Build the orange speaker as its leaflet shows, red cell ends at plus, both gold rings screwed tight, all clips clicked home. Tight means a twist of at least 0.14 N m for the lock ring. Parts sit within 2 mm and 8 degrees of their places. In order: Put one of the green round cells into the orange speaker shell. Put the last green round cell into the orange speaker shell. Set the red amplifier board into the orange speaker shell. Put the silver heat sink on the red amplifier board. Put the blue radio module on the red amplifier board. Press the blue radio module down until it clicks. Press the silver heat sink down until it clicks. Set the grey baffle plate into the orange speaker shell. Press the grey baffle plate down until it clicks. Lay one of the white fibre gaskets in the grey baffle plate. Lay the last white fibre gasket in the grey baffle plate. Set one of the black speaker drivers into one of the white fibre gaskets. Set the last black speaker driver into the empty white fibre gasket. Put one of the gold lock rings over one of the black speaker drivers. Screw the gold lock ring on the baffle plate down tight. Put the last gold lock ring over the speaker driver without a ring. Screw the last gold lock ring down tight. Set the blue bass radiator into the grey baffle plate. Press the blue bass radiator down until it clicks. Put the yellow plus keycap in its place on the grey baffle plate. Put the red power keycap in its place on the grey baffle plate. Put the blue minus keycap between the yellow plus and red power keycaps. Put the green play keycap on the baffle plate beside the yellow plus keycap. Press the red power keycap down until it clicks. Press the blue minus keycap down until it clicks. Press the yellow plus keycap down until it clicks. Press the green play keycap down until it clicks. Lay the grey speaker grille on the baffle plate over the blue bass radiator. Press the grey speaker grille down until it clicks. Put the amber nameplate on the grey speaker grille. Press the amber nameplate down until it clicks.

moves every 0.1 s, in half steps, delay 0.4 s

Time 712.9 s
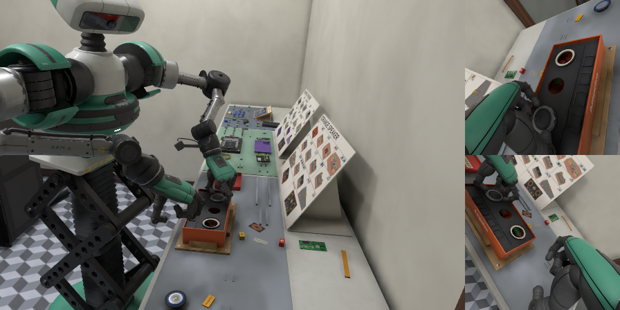C521 R481602406500600501593499537030t516516607i516578607m506543574r490540566l479539559e384537359 L501621465500600501436500577028t516482607i516424607m507456563r490457556l478458551e493550567

L498436499t501499499m500501506r500502504l500500503
L498446499t501498499m500500506r500501504l500501504e503472505
L500472500m500500506r500503504l501503504
Li500499501m500500505r500501505l501502504
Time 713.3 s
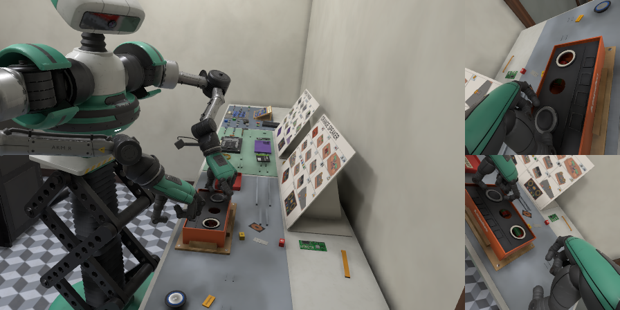C521 R481602406500600501593500537030t516516607i516578607m506543574r490540566l479539559e384537359 L501619465500600501436499577032t516486608i516423607m507456563r490457556l478458551e493549567

L500500500
Lm500500503r500499503
L511500520r500500502l500500502
L536502551
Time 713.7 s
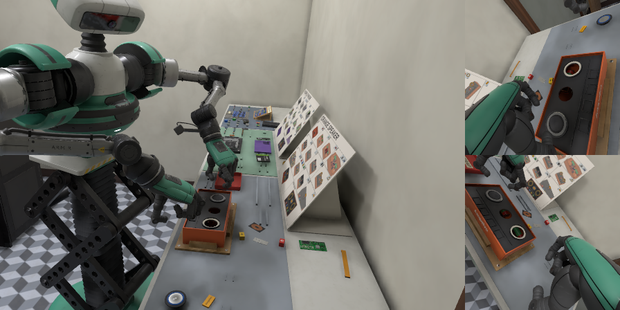C521 R481602406500600501593499537030t516516607i516578607m506543574r490540566l479539559e384537359 L501609465500600501436500577030t516484607i516423607m507456570r490459561l478460555e493545569

L557502580
L569504596
L572504602e443482573
L570504602e446480560
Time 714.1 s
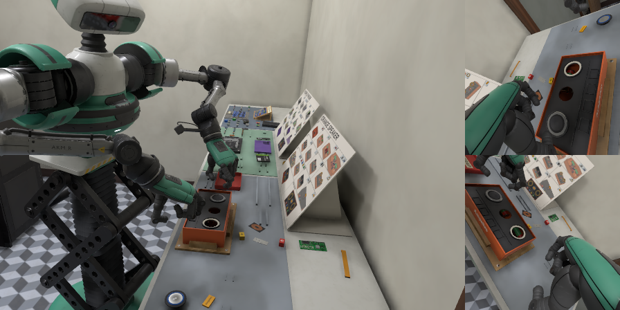C521 R481602406500600501593499537030t516516607i516578607m506543574r490540566l479539559e384537359 L502609466500600501436500577030t516484607i516422608m507456574r490460565l479461558e492544570

L570502600
L572502601
L572502601
L572504601500498500500
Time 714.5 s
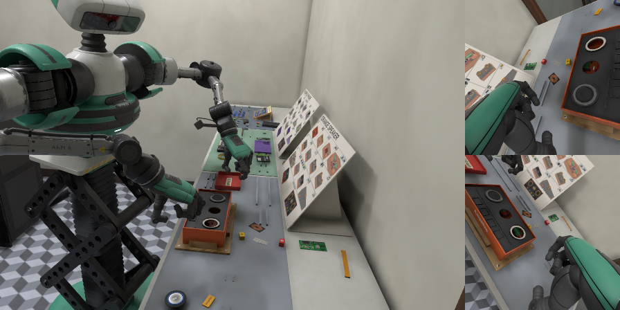C521 R481602406500600501593499537030t516516607i516578607m506543574r490540566l479539559e384537359 L515610485500600501436500577030t516484607i516422608m507456574r490460566l478461559e482542585

L572504601
L570504600
L569502596
L566502593
